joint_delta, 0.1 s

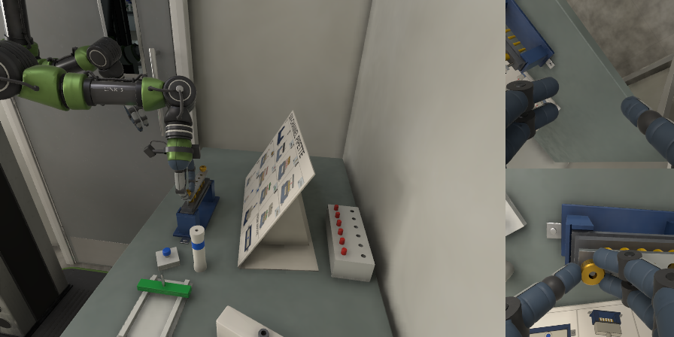R joints -20 34 52 -33 -92 -79, 635 -66 135, -1 11 -99, -16 98 11, 10, tips 0 -15 145, 12 11 146, -12 14 147. L joints -7 -22 129 -18 -108 -40, 386 199 200, 50 -19 -85, -56 67 -48, 50, tips 0 34 146, 12 -33 147, -12 -33 147. Torso joints 826. Base. Camera 885 -650 533, -12 87 -47, 99 14 2

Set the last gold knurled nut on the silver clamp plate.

R514560395594376815490t500505498i500497499m500496499 L500500500500500500501t500500500i500500500m500500500 B500500500
